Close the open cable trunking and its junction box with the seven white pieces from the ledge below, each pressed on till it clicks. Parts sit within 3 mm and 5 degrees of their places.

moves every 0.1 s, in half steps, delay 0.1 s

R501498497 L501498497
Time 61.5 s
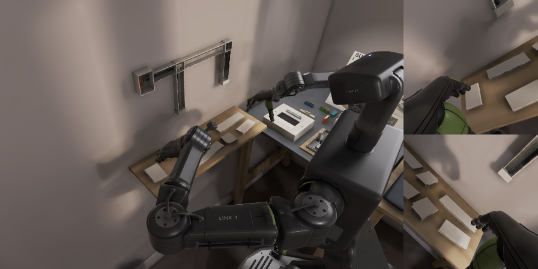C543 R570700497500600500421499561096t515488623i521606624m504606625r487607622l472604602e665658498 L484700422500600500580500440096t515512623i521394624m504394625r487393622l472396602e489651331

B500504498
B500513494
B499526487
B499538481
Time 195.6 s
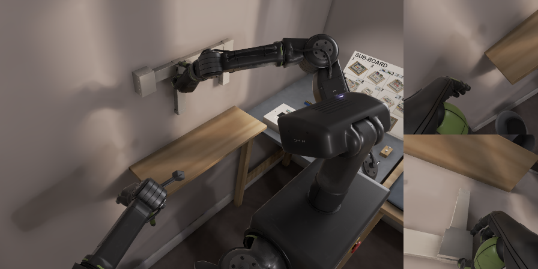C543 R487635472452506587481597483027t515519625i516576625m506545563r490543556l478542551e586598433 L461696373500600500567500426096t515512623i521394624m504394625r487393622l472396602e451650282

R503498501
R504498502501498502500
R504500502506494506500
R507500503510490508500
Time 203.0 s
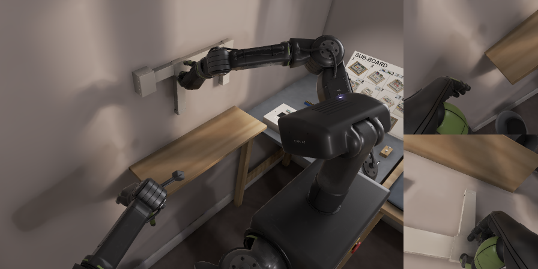C543 R492634476450504586479597484014t515526624i515567626m507544574r490540566l479539560e592601437 L461696372500600500568500426096t515512623i521394624m504394625r487393622l472396602e451650282

hold
hold
hold
R508498495t500490500i500510500
R514498489t500483500i500517500
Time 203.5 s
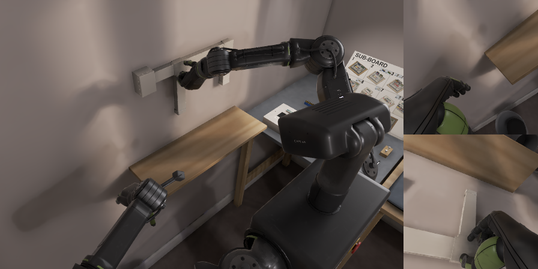C543 R492635476450504586479597484014t515526624i515567626m507544574r490540566l479539560e592601437 L461696372500600500567500426096t515512623i521394624m504394625r487393622l472396602e451650282

R524500478
R535504469
R545510458
R552514451e535486495
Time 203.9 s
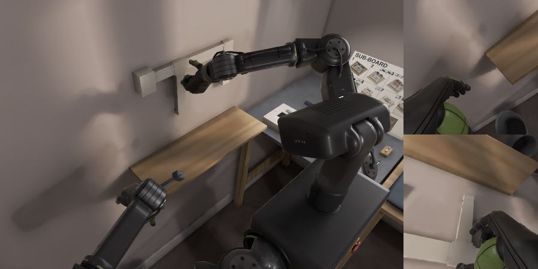C543 R497636471450504586479597484039t515510624i515583626m507544574r490540566l479539560e596600437 L461696372500600500567500426096t515512623i521394624m504394625r487393622l472396602e451650282

R555518444e535484492
R557520443e533488493
R553520448e530492495
R548516456
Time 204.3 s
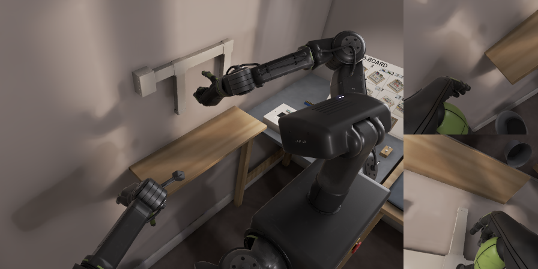C543 R508640459450503586479596484040t515509624i515584626m507544574r490540566l479539560e604597436 L461696372500600500568500426096t515512623i521394624m504394625r487393622l472396602e451650282

R535510466
R524506478
R513502490
hold
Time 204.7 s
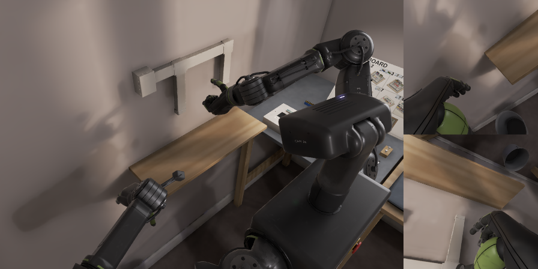C543 R514642452450504586479596484040t515509624i515584626m507544574r490540566l479539560e608596435 L461696372500600500568500426096t515512623i521394624m504394625r487393622l472396602e450650282

hold
R502498499
hold
R502498496
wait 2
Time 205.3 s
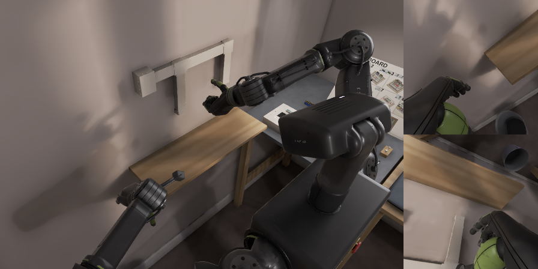C543 R514642452450504586479596484040t515509624i515584626m507544574r490540566l479539560e608596435 L461696372500600500567500426096t515512623i521394624m504394625r487393622l472396602e451650282

hold
hold
hold
hold
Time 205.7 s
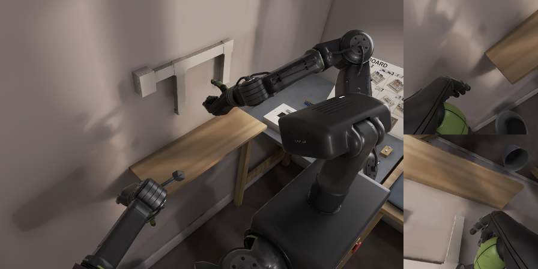C543 R514642452450504586479596484040t515509624i515584626m507544574r490540566l479539560e608596435 L461696372500600500567500426096t515512623i521394624m504394625r487393622l472396602e450650282

hold
hold
hold
hold
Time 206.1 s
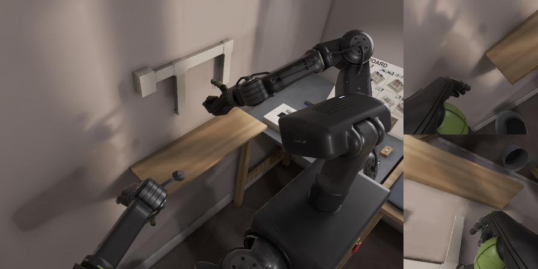C543 R514642452450504586479596484040t515509624i515584626m507544574r490540566l479539560e608596435 L461696372500600500568500426096t515512623i521394624m504394625r487393622l472396602e450650282

done
